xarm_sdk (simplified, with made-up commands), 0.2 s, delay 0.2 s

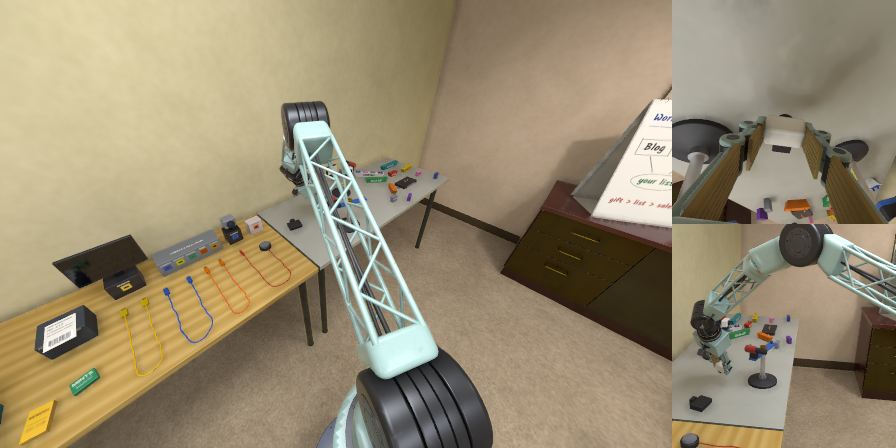R 923 -582 86, -2 -53 -85, 88 -41 23, 54. Camera 43 150 812, 57 -55 -61, -69 -72 0
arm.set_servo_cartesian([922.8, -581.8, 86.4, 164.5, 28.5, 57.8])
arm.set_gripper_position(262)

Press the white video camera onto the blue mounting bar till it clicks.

arm.set_servo_cartesian([921.0, -603.7, 122.2, 153.4, 16.7, 46.3])
arm.set_gripper_position(216)
